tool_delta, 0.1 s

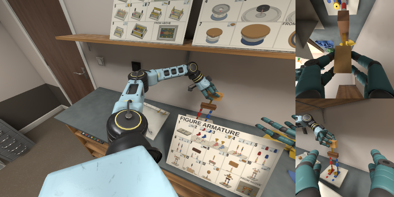R 512 316 245, -10 8 99, 100 0 10, 112, tips 19 -66 131, 19 66 131, -19 66 131, -19 -66 131. L 397 354 479, 73 62 -28, 37 -2 93, 21, tips 19 16 131, 19 -21 131, -19 -20 131, -19 18 130. Base. Head 72 38. Camera 653, 0 62 78, 100 0 0

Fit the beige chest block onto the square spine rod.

R500500500t500500500i500500500m500500500r500500500 L505500504500500500485t500477489i500537480m500536479r500467482 B500500500
